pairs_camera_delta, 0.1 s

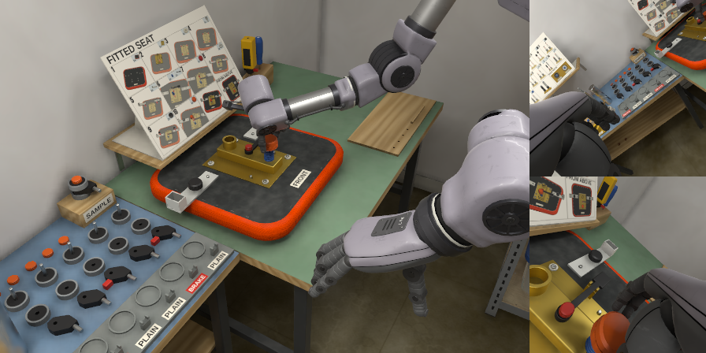R 10 -98 1330, 4 79 61, 35 -58 73, 60, tips 15 9 125, 24 84 126, 5 84 126, -11 40 66, -27 38 59. L 133 138 607, -1 83 56, 87 28 -40, 96, tips 15 12 123, 26 -105 124, 5 -106 125, -16 -106 122, -40 -102 103. Base. Camera 893, -3 -79 -62

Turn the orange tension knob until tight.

R: position x=+0 y=+0 z=+1 rotation rx=-0.8 ry=-22.3 rz=-16.9 grip=+1 thumb thumb_x=+0 thumb_y=+0 thumb_z=+0 index index_x=+0 index_y=+0 index_z=+0 middle middle_x=+0 middle_y=+0 middle_z=+0 ring ring_x=+0 ring_y=+0 ring_z=+0 little little_x=+0 little_y=+0 little_z=+0 | L: position x=+0 y=+0 z=+0 thumb thumb_x=+0 thumb_y=+0 thumb_z=+0 index index_x=+0 index_y=+0 index_z=+0 middle middle_x=+0 middle_y=+0 middle_z=+0 little little_x=+0 little_y=+0 little_z=+0 | base forward=+0 left=+0 turn_left=+0.0
